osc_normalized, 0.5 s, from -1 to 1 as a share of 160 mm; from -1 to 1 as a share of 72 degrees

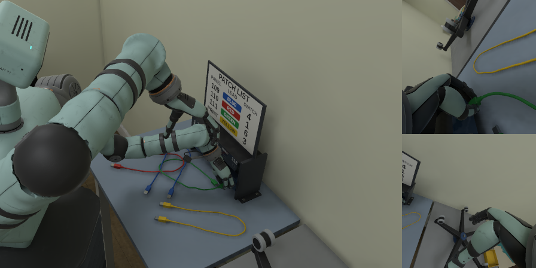R 406 0 1308, 0 0 -100, 100 0 0, 81, tips 13 -10 103, 18 89 104, 3 90 105. L 529 347 840, 18 18 -97, -72 70 -1, 11, tips 12 -26 104, 20 -47 106, 5 -52 105. Base. Camera 420 -664 1824, 1 80 -61, 100 4 8

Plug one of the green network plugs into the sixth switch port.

[-0.004, -0.001, 0.001, 0.000, 0.000, 0.000, -1.00, 0.000, 0.000, 0.000, 0.000, 0.000, 0.000, 0.000, 0.000, 0.000, -0.014, -0.010, -0.002, 0.000, 0.000, 0.000, 1.00, -0.003, 0.018, 0.006, 0.000, -0.013, 0.006, 0.001, -0.009, 0.004, 0.000, 0.000, 0.000]
